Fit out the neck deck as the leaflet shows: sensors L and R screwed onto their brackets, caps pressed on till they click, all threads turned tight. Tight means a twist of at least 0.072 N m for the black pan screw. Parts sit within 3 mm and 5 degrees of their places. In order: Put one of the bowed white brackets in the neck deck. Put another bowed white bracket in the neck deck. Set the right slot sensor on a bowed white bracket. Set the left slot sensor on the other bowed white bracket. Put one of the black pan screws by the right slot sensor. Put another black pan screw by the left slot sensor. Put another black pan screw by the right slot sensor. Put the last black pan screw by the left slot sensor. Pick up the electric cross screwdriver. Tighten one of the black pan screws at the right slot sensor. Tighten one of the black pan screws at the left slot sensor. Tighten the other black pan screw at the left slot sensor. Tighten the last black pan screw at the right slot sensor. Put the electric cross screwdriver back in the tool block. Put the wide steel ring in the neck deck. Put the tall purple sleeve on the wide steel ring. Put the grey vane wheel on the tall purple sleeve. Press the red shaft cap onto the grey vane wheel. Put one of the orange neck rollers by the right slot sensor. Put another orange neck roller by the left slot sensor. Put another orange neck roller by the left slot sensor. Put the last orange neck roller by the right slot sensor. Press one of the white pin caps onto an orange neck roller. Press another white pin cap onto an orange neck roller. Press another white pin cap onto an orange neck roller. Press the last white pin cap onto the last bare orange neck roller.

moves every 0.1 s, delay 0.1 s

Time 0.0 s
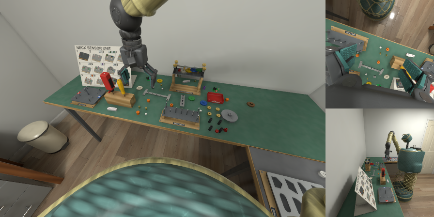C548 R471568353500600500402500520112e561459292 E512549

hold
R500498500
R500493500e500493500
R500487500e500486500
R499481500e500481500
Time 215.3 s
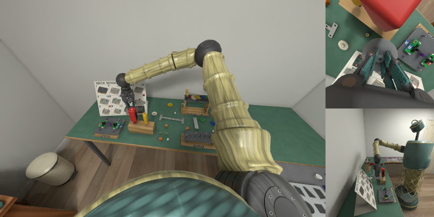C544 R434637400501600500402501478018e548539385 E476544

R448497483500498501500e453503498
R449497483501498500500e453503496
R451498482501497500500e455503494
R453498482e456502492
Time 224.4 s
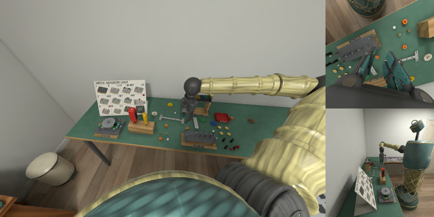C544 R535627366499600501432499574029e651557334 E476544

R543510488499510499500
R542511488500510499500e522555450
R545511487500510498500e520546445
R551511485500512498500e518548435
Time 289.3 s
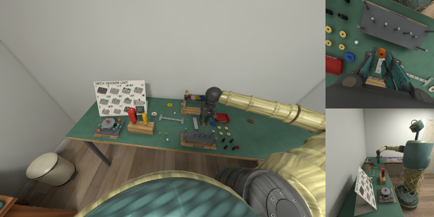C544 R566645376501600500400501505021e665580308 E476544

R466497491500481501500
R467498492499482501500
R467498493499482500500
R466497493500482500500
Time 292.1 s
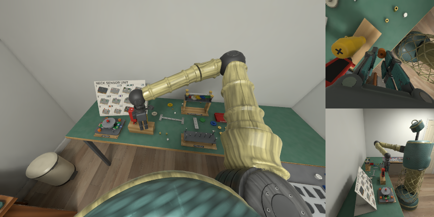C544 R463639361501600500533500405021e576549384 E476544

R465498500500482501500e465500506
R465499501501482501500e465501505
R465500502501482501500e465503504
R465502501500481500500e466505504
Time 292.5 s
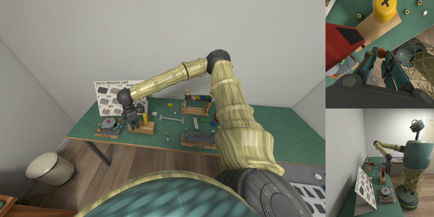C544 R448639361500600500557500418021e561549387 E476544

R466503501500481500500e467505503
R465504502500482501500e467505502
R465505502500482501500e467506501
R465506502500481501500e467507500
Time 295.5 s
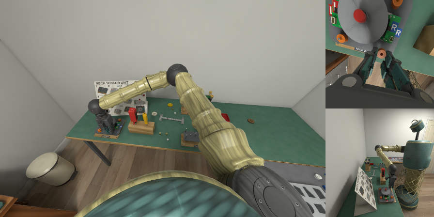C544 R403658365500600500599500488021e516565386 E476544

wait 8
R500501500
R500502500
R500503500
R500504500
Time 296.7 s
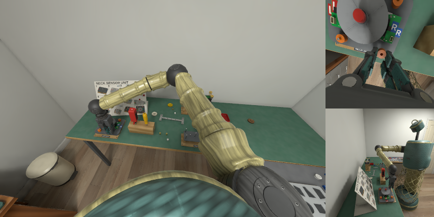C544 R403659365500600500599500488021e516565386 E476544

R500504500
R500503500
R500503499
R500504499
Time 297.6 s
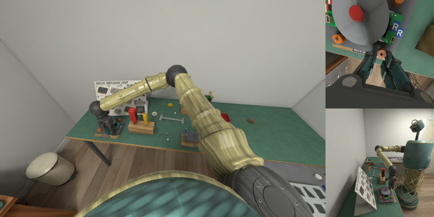C544 R403662365500600500599500488021e515566386 E476544

R500511500e498510500
R500512499
R500509499
hold
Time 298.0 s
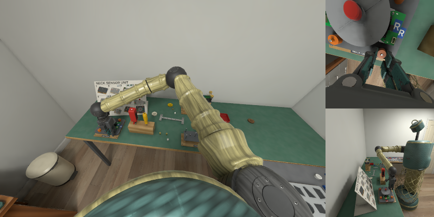C544 R403665365500600500599500488021e515569386 E476544

R500501499
hold
hold
R500500500500500499510
hold
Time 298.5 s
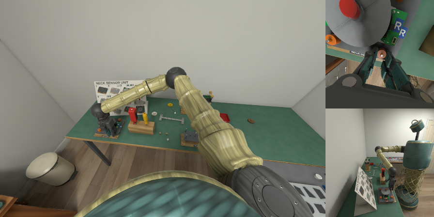C544 R403666365499600500599501488021e515569386 E476544

R500500500500500500500
hold
R500499499
R500492499
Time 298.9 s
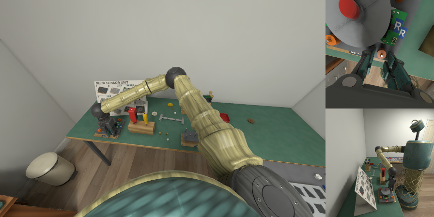C544 R403666365500600500599500488031e515569386 E476544

R499483500
R500470500e504484500
R503461500e510482501
R516459499e519477502
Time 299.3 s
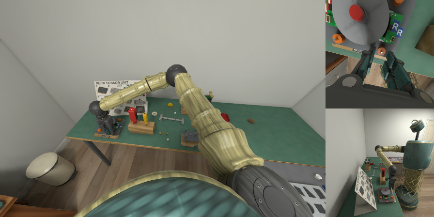C544 R403659365500600500599500489031e516565386 E476544

R530465498500499500500e532479504
R542478497500498500500e542485505
R550491496499498500500e548492505
R553498496499498499500e548494503
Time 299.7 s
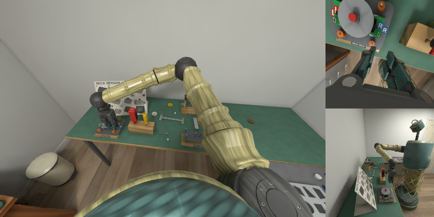C544 R414645364499600501599501490031e528556388 E476544

R554499496499498499500e550495501
R554499495500498499500e550496499
R554499495500498499500e553498498
R553501495499498499500e553500496
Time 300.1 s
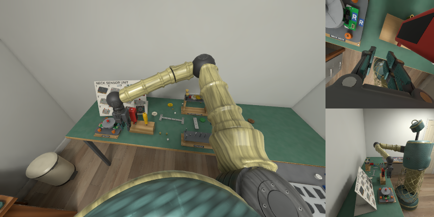C544 R437644362500600501600501493031e550554388 E476544

R553503496499498499500e552500493
R554505495499498499500e552501490
R553505495500498500500e554504488
R553507496500498500500e555507486
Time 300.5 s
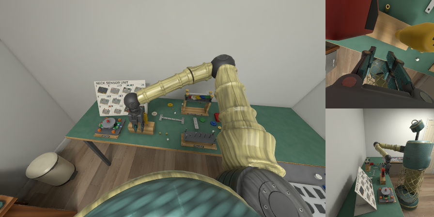C544 R460644361500600500600500496031e573554385 E476544

R553509495500498499500e553508484
R552509495500498499500e553509481
R551509495499498499500e552507478
R547508496e548506477
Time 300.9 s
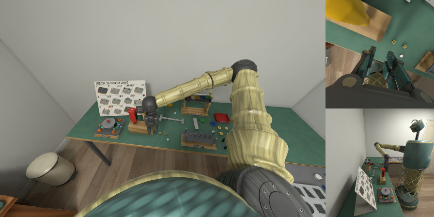C544 R482649359499600501600501499031e597558378 E476544

R540509497500499499500e542510478
R532513497
R525518497500499499500
R517523499
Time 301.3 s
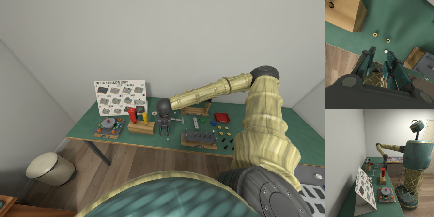C544 R500652358500600500600500501031e615561369 E476544

R510528499
R504524499
R501517499
R500509500
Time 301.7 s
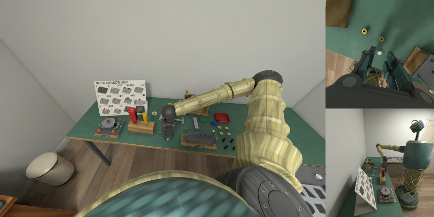C544 R505663357500600500600500501031e618565367 E476544

hold
R499501500
R499500499500499500500
Re503505499
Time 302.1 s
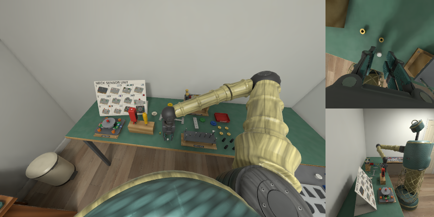C544 R505665358500600500600500501031e618566368 E476544

hold
R500500500
R500501500500500500494
R499508500
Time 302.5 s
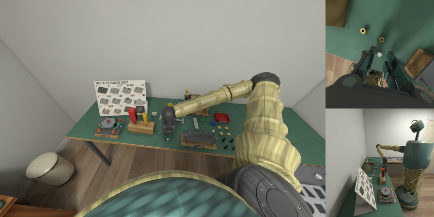C544 R505666358500600500600500502031e618567368 E476544

R499514499
R499515499
R500512499
hold
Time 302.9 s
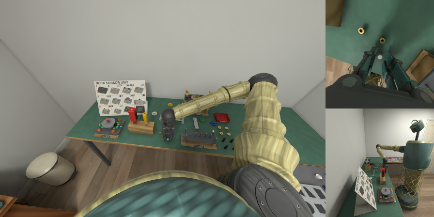C544 R505670357500600500600500502025e617569369 E476544

R500502500
hold
hold
R500499499500500500475
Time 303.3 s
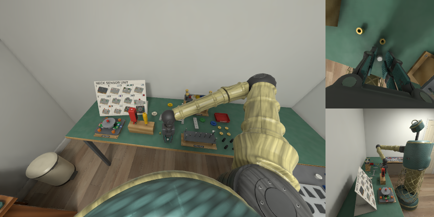C544 R505672358500600500600500502025e616570369 E476544

hold
hold
R499500500
hold
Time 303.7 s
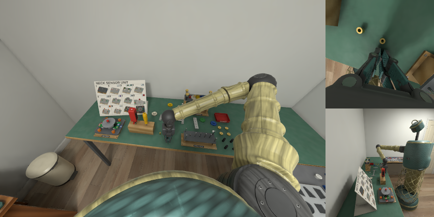C544 R505672357500600500600500502008e616569369 E476544

hold
hold
R500486500
R499470500
R494457499e505484496
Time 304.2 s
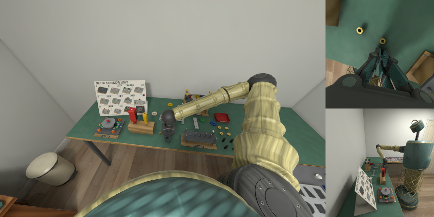C544 R505670357500600500600500502008e617568368 E476544

R487454496500499500500e495482501
R472463494500497500500e477481513
R457476492500494500500e455483525
R448487492500493499500e441488530
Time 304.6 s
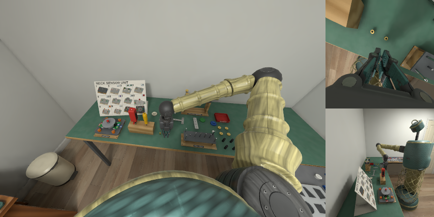C544 R499653356499600500600501504008e614561370 E476544

R445492493500493500500e438490528
R446494494500493501500e439493523
R446494497500493501500e443494520
R446495499500493501500e443496516
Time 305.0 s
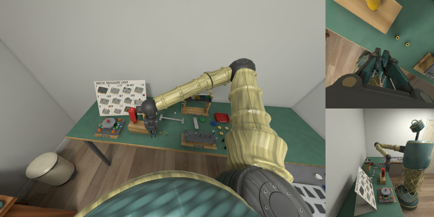C544 R477648353501600501599499514008e589556381 E476544

R445496502500493501500e445497513
R446496504500493501500e445498509
R446497506500493500500e449499508
R447498509500493501500e451502505
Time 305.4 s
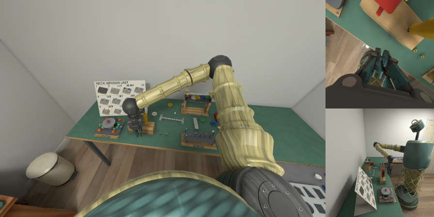C544 R454646353500600500597500525008e564555387 E476544

R447498512500493501500e453503503
R448499514500493501500e454503501
R448500516501493501500e454502499
R450500517501493501500e458504498
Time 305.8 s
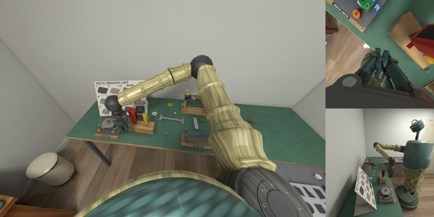C544 R431646357501600499594500535008e542556389 E476544

R454500518501493501500e462506497
R461502517501494501500e469507497
R468506515501496501500e473509497
R477513512500497501500
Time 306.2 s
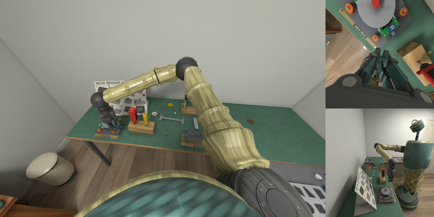C544 R411646364500600500590500544008e525558387 E476544

R484520510500497500500
R491524507
R496522503e496512500
R500516500e500512501
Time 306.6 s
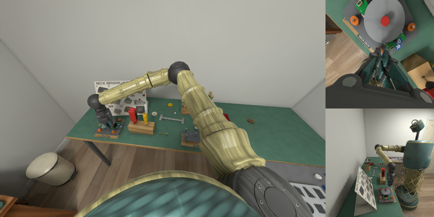C544 R403653368501600500588500547008e517563386 E476544

R501510500
R500504501
R500503500
hold
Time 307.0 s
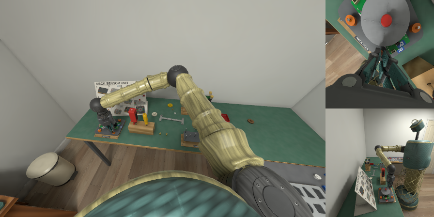C544 R403659369500600500588500547008e517567387 E476544

hold
R500500500
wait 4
R500501499
R500502499
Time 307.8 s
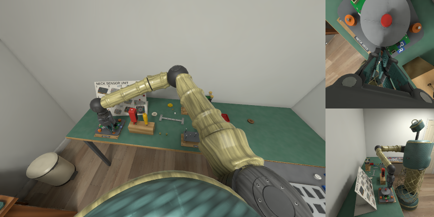C544 R403659369500600500588500547008e517567387 E476544

R500503500
R500504500
R500504500
R500503500
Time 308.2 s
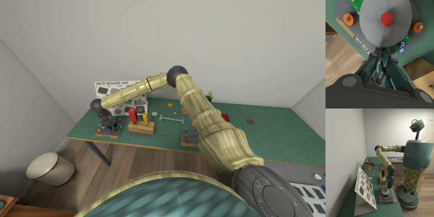C544 R403661369500600500588500547008e516567386 E476544

R500504500
R500503499
hold
hold
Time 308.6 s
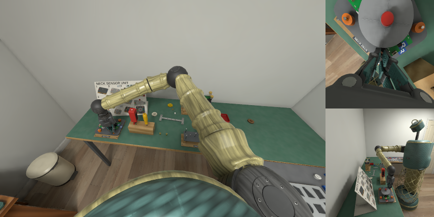C544 R403662369500600500588500547008e516568386 E476544

R500500500
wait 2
R500504499
R500508499
R500512499
R500514499500500500500e499510500
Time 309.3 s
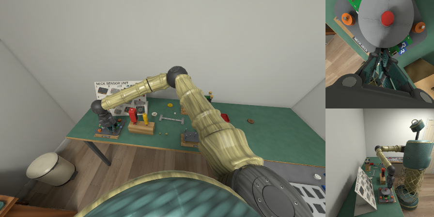C544 R403663369500600500588500547008e516568387 E476544

R500514499
hold
hold
R500508499
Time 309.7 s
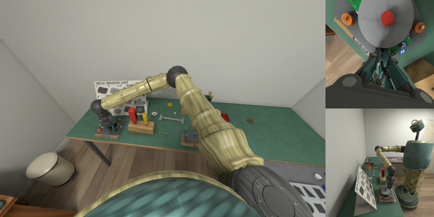C544 R403662369500600501588500547008e516568387 E476544

R500502499
R500500499
R500499499
R500498499
hold
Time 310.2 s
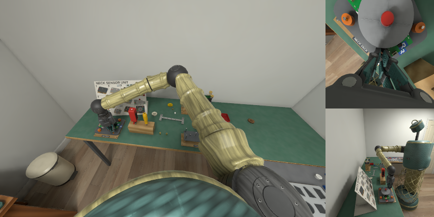C544 R403661369500600501588500547008e516567386 E476544

hold
R500500500500500500500
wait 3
R500499500500500500510
R500499499
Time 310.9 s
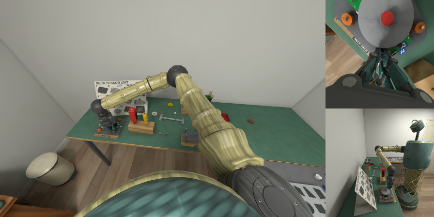C544 R403662369500600501588500547008e516567386 E476544

R500499499
hold
R500496500
R500489500
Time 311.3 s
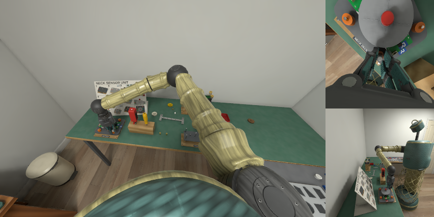C544 R403661369500600501588500547018e516566386 E476544

R501479502e504489500
R504467506500502500500e511484501
R511464515499505500500e518483502
R521474529500509500500e528488504
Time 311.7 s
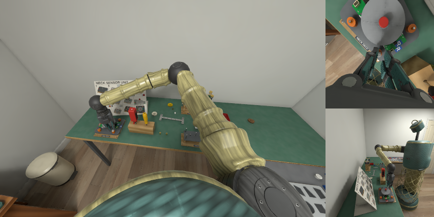C544 R404653370500600501589500546018e519562387 E476544

R531490539500512500500e535496505
R535499543500513500500e535497504
R537503542500513499500e535499503
R539502539500513499500e537500502
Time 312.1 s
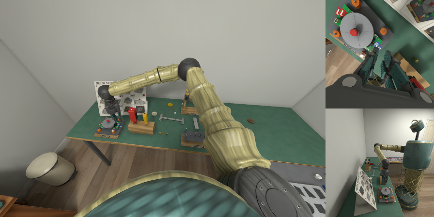C544 R415646385499600500595500532018e532558388 E476544

R541502536500513500500e537503502
R543503535500513500500e540501500
R544503534500514500500e539501499
R545503531500514499500e538502498
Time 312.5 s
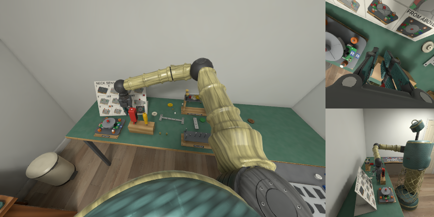C544 R433647401500600500599500513018e549559389 E476544

R547502528500513499500e540500496
R549504525500513500500e542500494
R550503524501514500500e541501493
R551502521501513499500e543500491
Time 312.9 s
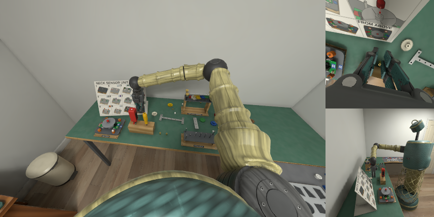C544 R453648414500600500600500492018e566559388 E476544

R553502518500513499500e541501490
R553502515500513500500e542500488
R554502512500513500500e543502486
R555502509500514499500e544504484
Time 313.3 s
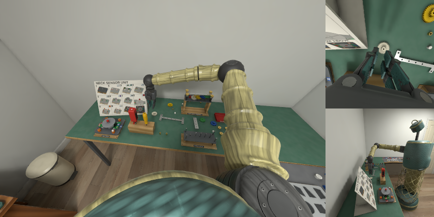C544 R475650422500600500596501473018e585559383 E476544

R555503506500514499500e544504482
R554503504500513499500e543501480
R553502502500513500500e541502479
R549502500500512500500e538504479
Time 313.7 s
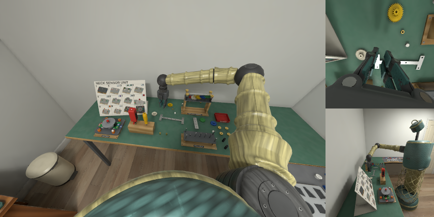C544 R499651426500600501589500454018e604561375 E476544

R543504498500510499500e532504481
R535509498500508499500e524506485
R526515498500507499500e517506489
R518523497e510510494
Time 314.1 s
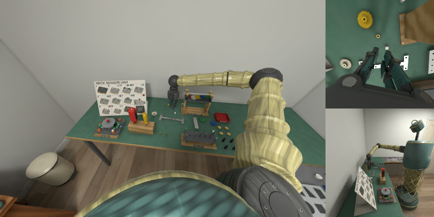C544 R518653426500600501581501441018e618563367 E476544

R510526498500502500500
R504522499500502500500
R501515499
R499507499
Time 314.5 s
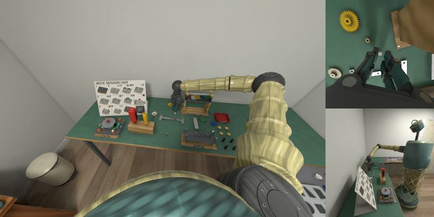C544 R524663425500600500577500437018e621566366 E476544

R499502500
hold
hold
hold
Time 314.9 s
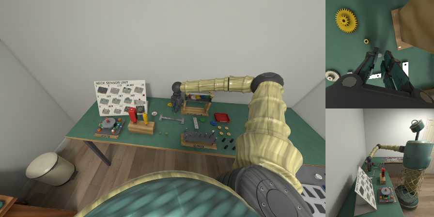C544 R524665425500600500577500436018e620567366 E476544

hold
R499499499
hold
R499499499
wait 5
R499508499500499500507
R499516499
